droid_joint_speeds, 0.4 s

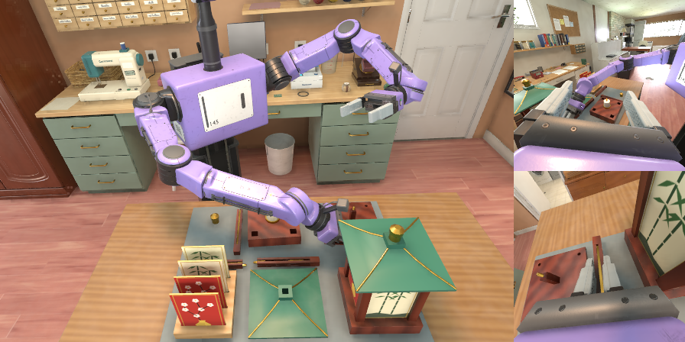R joints 82 11 84 53 105 33 -35, 695 71 67, 45 68 -58, 81 -58 -6, 17. L joints 139 53 28 87 56 -89 87, 515 206 316, 1 -100 -6, -97 0 -24, 94. Torso joints 740. Base. Camera 1050 -403 733, -70 37 -61, 51 86 -7

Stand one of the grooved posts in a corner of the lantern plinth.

[0.42, 0.02, -0.34, 0.27, -0.14, 0.41, 0.94, 1.00, 0.00, 0.00, 0.00, 0.00, 0.00, 0.00, 0.00, 0.00, 0.000, 0.000, 0.000, 0.000]
